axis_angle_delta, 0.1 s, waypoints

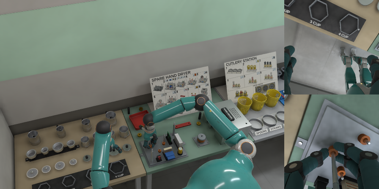R 524 16 899, -1 -3 -100, 17 -99 3, 7, tips 0 -12 145, 12 11 146, -12 11 147. L 485 328 1085, 0 0 -100, 0 -100 0, 126, tips 0 75 145, 12 -74 147, -12 -74 147. Base. Camera -331 736 2346, 58 -45 -68, -62 -78 -1

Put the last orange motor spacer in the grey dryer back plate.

right position: 0.0 0.0 -1.1; rotation: 0.61 -0.79 0.03 0.8; gripper: 0.0; thumb: 0.0 0.9 -0.3; index: 0.0 -0.6 -0.2; middle: 0.0 -0.7 -0.2
left position: 0.0 0.1 0.1
base: 0.0 0.0 0.0
